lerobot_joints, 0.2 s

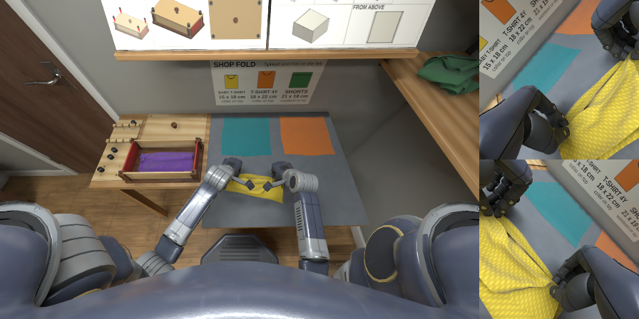R joints 27 -13 -24 101 6 -53 -20, 407 -157 18, 0 -1 -100, 98 22 0, 0, tips 16 36 123, 19 52 125, 3 48 126, -13 47 122, -28 49 109. L joints -43 -1 12 92 -9 -53 15, 423 16 20, 3 -1 -100, -94 33 -3, 0, tips 17 -34 123, 21 -47 124, 7 -45 125, -13 -46 122, -28 -49 109. Torso joints 659. Base. Head 0 60. Camera 99 0 724, 50 0 -87, 0 -100 0
{"right_j1.pos": 27.0, "right_j2.pos": -13.4, "right_j3.pos": -24.4, "right_j4.pos": 101.0, "right_j5.pos": 5.8, "right_j6.pos": -53.2, "right_j7.pos": -19.5, "right_grip.pos": 0, "right_thumb_x.pos": 15.7, "right_thumb_y.pos": 36.2, "right_thumb_z.pos": 123.1, "right_index_x.pos": 18.7, "right_index_y.pos": 52.5, "right_index_z.pos": 124.8, "right_middle_x.pos": 2.7, "right_middle_y.pos": 48.4, "right_middle_z.pos": 125.9, "right_ring_x.pos": -12.8, "right_ring_y.pos": 46.8, "right_ring_z.pos": 121.6, "right_little_x.pos": -27.8, "right_little_y.pos": 49.4, "right_little_z.pos": 109.5, "left_j1.pos": -42.6, "left_j2.pos": -1.3, "left_j3.pos": 11.6, "left_j4.pos": 91.9, "left_j5.pos": -8.7, "left_j6.pos": -52.9, "left_j7.pos": 14.7, "left_grip.pos": 0, "left_thumb_x.pos": 16.9, "left_thumb_y.pos": -34.0, "left_thumb_z.pos": 123.1, "left_index_x.pos": 21.0, "left_index_y.pos": -46.8, "left_index_z.pos": 124.5, "left_middle_x.pos": 7.1, "left_middle_y.pos": -45.2, "left_middle_z.pos": 124.9, "left_ring_x.pos": -12.5, "left_ring_y.pos": -46.4, "left_ring_z.pos": 121.9, "left_little_x.pos": -28.0, "left_little_y.pos": -49.3, "left_little_z.pos": 109.4, "t1.pos": 659.5, "forward.pos": 0.0, "left.pos": 0.0, "turn_left.pos": 0.0, "pan.pos": 0.1, "tilt.pos": 60.1}

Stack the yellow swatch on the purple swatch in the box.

{"right_j1.pos": 26.7, "right_j2.pos": -14.5, "right_j3.pos": -24.1, "right_j4.pos": 105.2, "right_j5.pos": 5.4, "right_j6.pos": -56.4, "right_j7.pos": -19.4, "right_grip.pos": 0, "right_thumb_x.pos": 19.6, "right_thumb_y.pos": 68.4, "right_thumb_z.pos": 107.5, "right_index_x.pos": 19.6, "right_index_y.pos": 33.8, "right_index_z.pos": 115.7, "right_middle_x.pos": 4.8, "right_middle_y.pos": 37.0, "right_middle_z.pos": 119.9, "right_ring_x.pos": -12.8, "right_ring_y.pos": 46.8, "right_ring_z.pos": 121.6, "right_little_x.pos": -27.7, "right_little_y.pos": 49.4, "right_little_z.pos": 109.5, "left_j1.pos": -42.9, "left_j2.pos": -1.8, "left_j3.pos": 11.1, "left_j4.pos": 95.9, "left_j5.pos": -8.5, "left_j6.pos": -56.8, "left_j7.pos": 14.9, "left_grip.pos": 0, "left_thumb_x.pos": 19.5, "left_thumb_y.pos": -64.6, "left_thumb_z.pos": 108.8, "left_index_x.pos": 17.9, "left_index_y.pos": -28.0, "left_index_z.pos": 114.1, "left_middle_x.pos": 4.7, "left_middle_y.pos": -36.8, "left_middle_z.pos": 119.9, "left_ring_x.pos": -12.6, "left_ring_y.pos": -46.5, "left_ring_z.pos": 122.0, "left_little_x.pos": -27.9, "left_little_y.pos": -49.5, "left_little_z.pos": 109.4, "t1.pos": 659.6, "forward.pos": 0.0, "left.pos": 0.1, "turn_left.pos": 0.0, "pan.pos": 0.0, "tilt.pos": 60.1}
